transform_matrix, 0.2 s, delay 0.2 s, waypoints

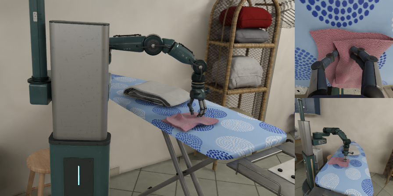R 149 -503 921, -5 -4 -100, -78 -62 6, 28, tips 0 -21 123, 10 22 124, -10 20 124. Camera -1167 -163 1385, 95 -8 -29, -6 -100 6
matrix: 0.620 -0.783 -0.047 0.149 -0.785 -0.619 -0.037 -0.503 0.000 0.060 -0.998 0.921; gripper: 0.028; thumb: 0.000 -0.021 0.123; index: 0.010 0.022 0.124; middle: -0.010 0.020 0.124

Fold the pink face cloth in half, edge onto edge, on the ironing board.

matrix: 0.620 -0.783 -0.046 0.146 -0.784 -0.619 -0.037 -0.505 0.000 0.058 -0.998 0.922; gripper: 0.009; thumb: 0.000 -0.021 0.122; index: 0.010 0.013 0.123; middle: -0.010 0.010 0.123
